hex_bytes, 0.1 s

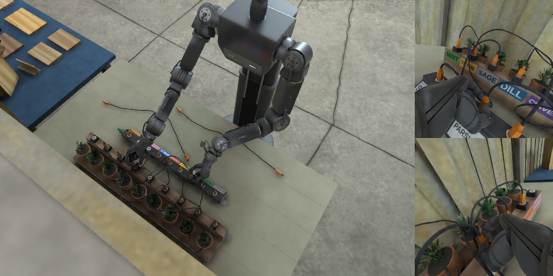R -319 1193 543, 1 57 -82, -98 17 11, 1, tips 13 29 91, 20 48 92, 5 38 52, -8 37 46, -19 36 43. L -77 1258 523, -84 51 -17, -21 -2 98, 2, tips 15 -29 90, 16 -49 92, 6 -38 52, -9 -36 47, -18 -35 43. Base. Camera 1314, 0 87 50, 100 0 0

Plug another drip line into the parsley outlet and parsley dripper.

7F47FE80A800800800FFF8028197E68097D97E98008008008008008008008008007F18028067FB7BE7F6FFF8047E67F380281A7E7800800800800800800800800800800800800
